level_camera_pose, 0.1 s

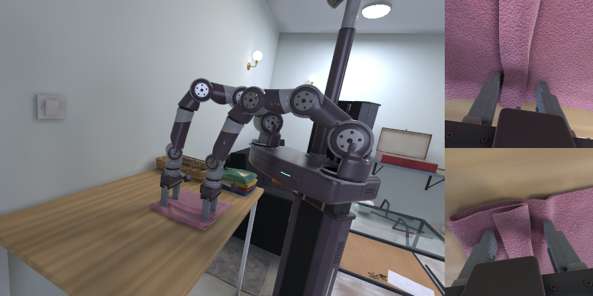R -169 439 881, 2 100 4, 40 -5 92, 66. L 8 437 815, 2 100 5, 40 -5 91, 50. Base. Camera 463, 3 19 98, 99 -14 0
R458610470502600504540495592066 L502609454502600505540495591050 B500500500

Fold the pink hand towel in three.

R459610473502600505540495592065 L503609456502600505540494591050
